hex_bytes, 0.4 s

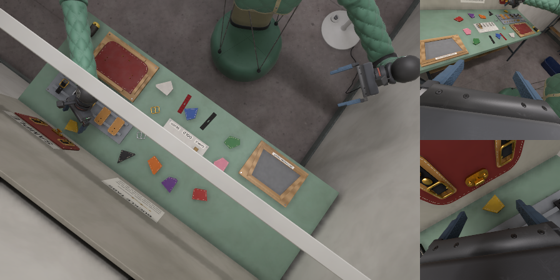R -593 1176 178, -61 68 -41, -56 -1 83, 110. L 476 963 264, -83 54 -16, -24 -7 97, 110. Base. Camera 1259, 1 100 8, 100 -1 0

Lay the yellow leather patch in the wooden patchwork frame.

82A8AE8617B9819857000800800800800800800000800800800
